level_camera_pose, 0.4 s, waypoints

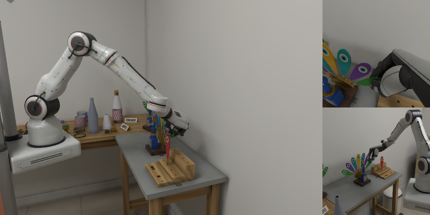R 62 409 1159, -16 85 50, 94 -3 35, 0, tips 21 56 176, 33 76 178, 9 76 177, -14 58 84, -30 57 76. Base. Camera 578, 0 23 97, 100 0 0
R515602540484585550594497535000t500500500i500500500m500500500r500500500l500500500 B500500500

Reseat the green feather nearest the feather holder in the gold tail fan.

R516603539483584551594497535000t503522491i498488495m499490495r499501496l500501497
